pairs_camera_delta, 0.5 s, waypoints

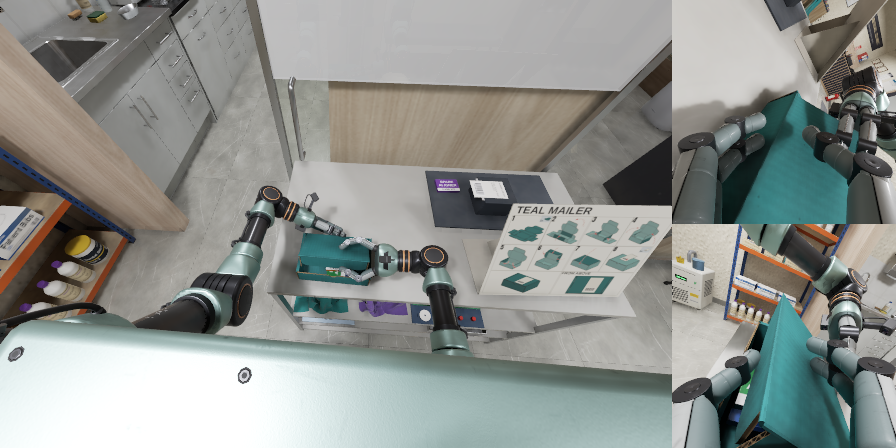R 25 97 693, -97 -2 24, 5 -99 11, 46, tips 0 -32 146, 12 30 146, -12 33 147. L 9 28 767, 88 40 25, 24 8 -97, 36, tips 0 27 145, 12 -26 146, -12 -27 147. Base. Head 4 58. Camera 748, 0 -52 -85

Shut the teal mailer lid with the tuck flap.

R: position x=-2 y=+22 z=+5 rotation rx=-7.4 ry=+0.8 rz=+0.7 grip=+4 thumb thumb_x=+0 thumb_y=-3 thumb_z=-1 index index_x=+0 index_y=+5 index_z=+0 middle middle_x=+0 middle_y=+0 middle_z=-1 | L: position x=+0 y=+0 z=+0 rotation rx=-0.1 ry=+0.0 rz=+0.0 grip=-1 index index_x=+0 index_y=+0 index_z=+0 middle middle_x=+0 middle_y=+3 middle_z=+0 | base forward=+0 left=+0 turn_left=+0.0
